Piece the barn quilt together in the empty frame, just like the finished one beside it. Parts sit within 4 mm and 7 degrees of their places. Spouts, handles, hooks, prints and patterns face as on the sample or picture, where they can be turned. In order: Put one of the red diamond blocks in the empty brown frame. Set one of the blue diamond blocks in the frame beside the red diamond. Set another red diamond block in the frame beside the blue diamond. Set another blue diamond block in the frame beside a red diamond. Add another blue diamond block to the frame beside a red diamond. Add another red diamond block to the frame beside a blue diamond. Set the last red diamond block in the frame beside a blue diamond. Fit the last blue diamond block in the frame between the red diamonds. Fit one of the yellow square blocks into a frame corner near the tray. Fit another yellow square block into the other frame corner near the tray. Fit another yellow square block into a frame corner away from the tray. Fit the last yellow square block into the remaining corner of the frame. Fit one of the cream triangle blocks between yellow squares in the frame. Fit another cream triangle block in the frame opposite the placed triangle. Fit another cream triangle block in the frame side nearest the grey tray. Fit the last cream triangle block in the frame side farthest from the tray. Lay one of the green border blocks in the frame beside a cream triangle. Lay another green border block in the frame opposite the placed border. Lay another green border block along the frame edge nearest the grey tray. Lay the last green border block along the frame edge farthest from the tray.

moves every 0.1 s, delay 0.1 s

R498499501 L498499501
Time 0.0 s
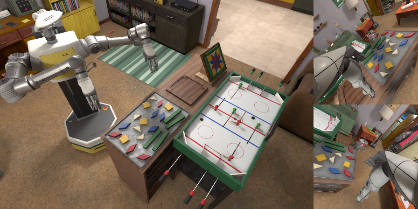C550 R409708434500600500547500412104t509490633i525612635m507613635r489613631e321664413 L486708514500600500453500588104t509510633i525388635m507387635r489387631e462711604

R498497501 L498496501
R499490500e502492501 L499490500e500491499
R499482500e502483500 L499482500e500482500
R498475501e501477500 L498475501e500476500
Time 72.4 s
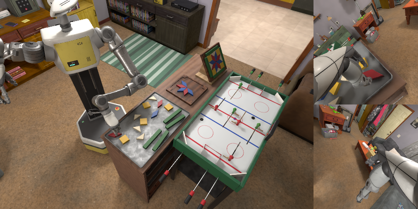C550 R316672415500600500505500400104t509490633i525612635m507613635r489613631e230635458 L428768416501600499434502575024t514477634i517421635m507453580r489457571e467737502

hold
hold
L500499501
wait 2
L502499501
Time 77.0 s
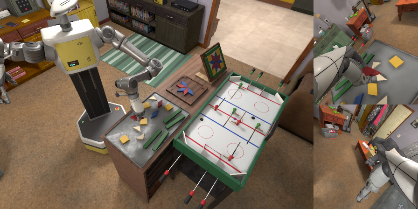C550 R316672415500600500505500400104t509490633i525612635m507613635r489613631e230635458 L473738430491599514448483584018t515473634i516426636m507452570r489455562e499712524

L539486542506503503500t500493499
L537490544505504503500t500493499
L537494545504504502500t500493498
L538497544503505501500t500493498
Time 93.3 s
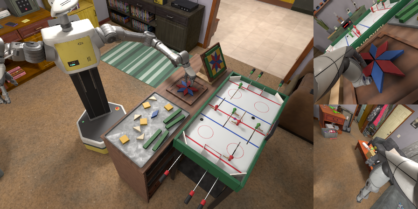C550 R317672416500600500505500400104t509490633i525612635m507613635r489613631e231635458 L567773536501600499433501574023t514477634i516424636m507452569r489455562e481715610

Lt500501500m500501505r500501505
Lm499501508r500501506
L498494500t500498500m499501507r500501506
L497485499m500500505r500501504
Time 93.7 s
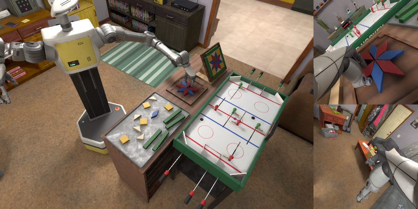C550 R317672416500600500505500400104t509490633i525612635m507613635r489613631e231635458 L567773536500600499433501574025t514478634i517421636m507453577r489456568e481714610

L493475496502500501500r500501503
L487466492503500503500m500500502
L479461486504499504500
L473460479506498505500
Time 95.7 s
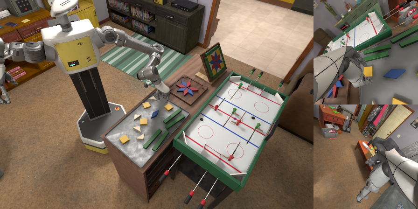C550 R316672416500600500505500400104t509490633i525612635m507613635r489613631e230635458 L507756469495600502408494539024t514477634i517421636m507453580r489457571e497722565

L472526476497497495500
L478524481498497496500
L485519488499498497500
L491515494
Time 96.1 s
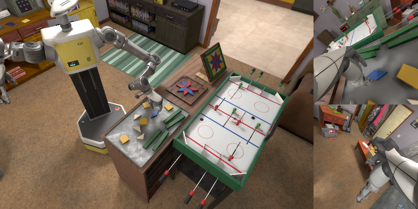C550 R316672415500600500505500400104t509490633i525612635m507613635r489613631e230635458 L497766460501600500407501536024t514477634i517421636m507453580r489457571e491733555

L496510498
L498504500499500500500
hold
hold
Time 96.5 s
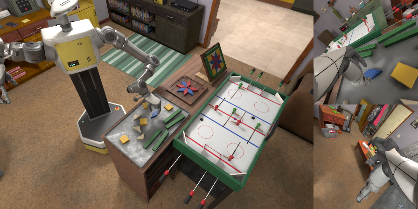C550 R316672416500600500505500400104t509490633i525612635m507613635r489613631e230635458 L496769459502600499406502535024t514477634i517421636m507453580r489457571e489734555

hold
hold
hold
L501500502
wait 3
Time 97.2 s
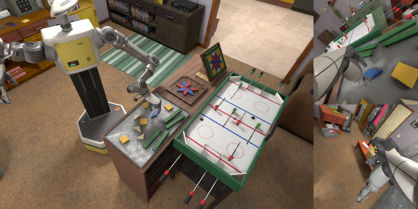C550 R316672416500600500505500400104t509490633i525612635m507613635r489613631e230635458 L496769460502600499406502535024t514477634i517421636m507453580r489457571e489734555

L500503501t500502500i500499500
L500508501
L500511501
L500512501
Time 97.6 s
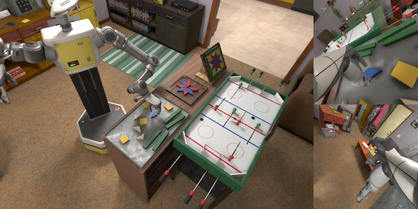C550 R316672415500600500505500400104t509490633i525612635m507613635r489613631e230635458 L497772460502600499406502535026t514479634i517420636m507453580r489457571e489735556

L500510501e499500500
L500507501
L500503501
L500501501
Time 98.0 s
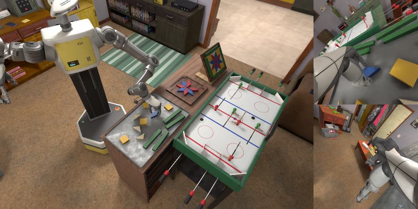C550 R316672416500600500505500400104t509490633i525612635m507613635r489613631e230635458 L497775460502600499406502535026t514479634i517420636m507453580r489457571e488735556

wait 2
Lt501497500i500503500
Lt501494500i500507500
Lt501494500
Lt501495500i500507500
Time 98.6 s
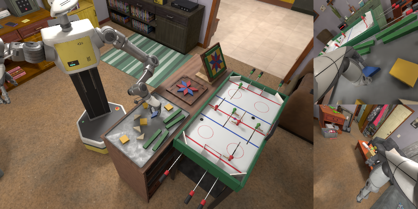C550 R316672415500600500505500400104t509490633i525612635m507613635r489613631e230635458 L497775460502600499406502535019t514475634i517425636m507453580r489457571e488735556

Lt500498499i500504499
Lt500494499i500508498m500500498r500500498
Lt501492498i501508498m500500496r500500497
Lt501491498i501508498r500500497
Lt501491498m500500497r500500497
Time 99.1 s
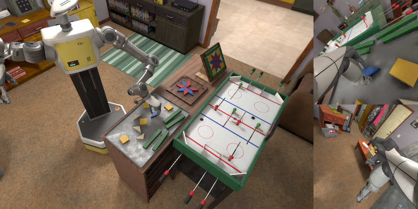C550 R316672415500600500505500400104t509490633i525612635m507613635r489613631e230635458 L497775460502600499406502535018t514474634i517427636m507453577r489457569e488735556

Lt500492498m500500497r500500497
Lt500492498m500500497r500500497
L500498501t500492499m500500497r500500497
L501491502t500492499m500500497r500499497
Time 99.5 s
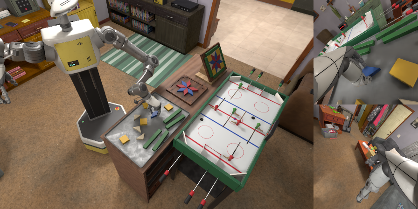C550 R316672416500600500505500400104t509490633i525612635m507613635r489613631e230635458 L497775460502600499406502535018t515474634i517427636m507453573r489457565e488735556

L503481504501500501500
L510473509502500504500t500491498m500499498r500499499
L518468515502501507500t500492498r500498499
L527467524503501509500
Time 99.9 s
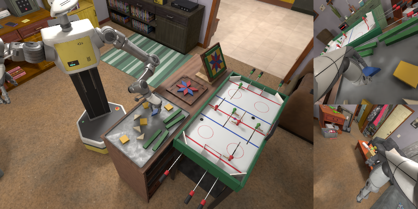C550 R316672415500600500505500400104t509490633i525612635m507613635r489613631e230635458 L499767462498600501407498536018t514474634i517427635m507453570r489455563e492730559

L532469531504501510500e519468525
L533472535505502510500
L534474537505503509500
L535479539504505508500t500492499
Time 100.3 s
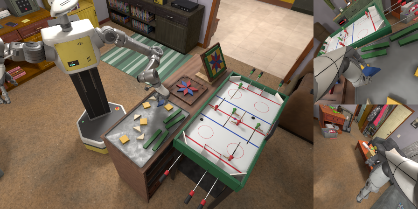C550 R317672416500600500505500400104t509490633i525612635m507613635r489613631e230635458 L512755475484598507409483537018t514474634i517427635m507452570r489454562e499717571

L535483540503506506500
L536488540502508504500t500492499
L537491540501510502500t500491498
L538495539500512499500t500491498
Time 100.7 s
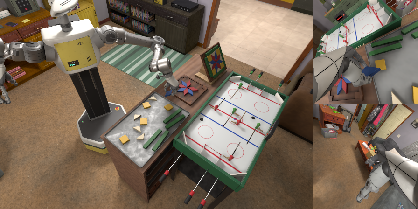C550 R317672416500600500505500400104t509490633i525612635m507613635r489613631e230635458 L527748492477596512415474546018t514474634i517427635m507452570r489454562e499705587

L538498539499513497500t500492498
L538502538497512496500t500492499
L538504538496512494500t500492499
L539509536495510493500t500492499
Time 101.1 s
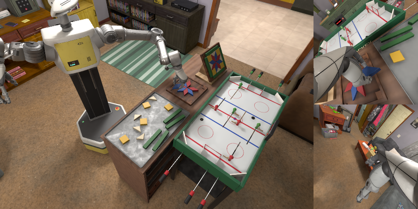C550 R317672416500600500505500400104t509490633i525612635m507613635r489613631e230635458 L543748508483598513424478561018t514474634i517427635m507452570r489454562e495699600

L540512534494508493500t500491498
L541516532494506493500t500491498
L540519530494505493500t500492498
L538521527495503494500t500492498
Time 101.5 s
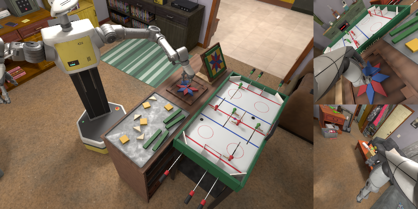C550 R317672416500600500505500400104t509490633i525612635m507613635r489613631e231635458 L561754522493600506430491571018t515474634i517427635m507452570r489454562e491702606

L535521523495501494500t500492498
L529520518496501495500t500492499
L521518514497501497500t500492499
L513515508498500498500t500492499
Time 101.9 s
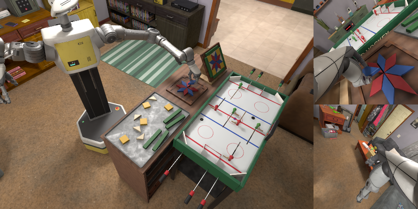C550 R317672416500600500505500400104t509490633i525612635m507613635r489613631e231635458 L575763531500600500432500573018t514474634i517427635m507452570r489454562e490706604

L506511504t500491498
L502505502t500491498
Lt500492498
Lt500492498
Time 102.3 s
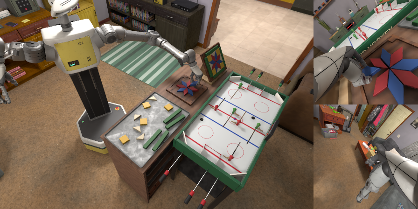C550 R317672416500600500505500400104t509490633i525612635m507613635r489613631e231635458 L579768533501600498432502573018t515474634i517427635m507452570r489454562e490708602

Lt500492498
Lt500492499
Lt500492499
L498498500t500492499
Lt500491498
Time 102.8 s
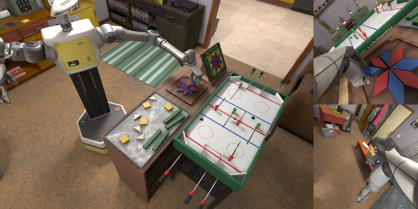C550 R317672416500600500505500400104t509490633i525612635m507613635r489613631e231635458 L578767533501600499432502573018t514474634i517427635m507452570r489454562e490708603

L498498500t500491498
Lt500492498
Lt500492498
Lt500492499
L499501500t500492499
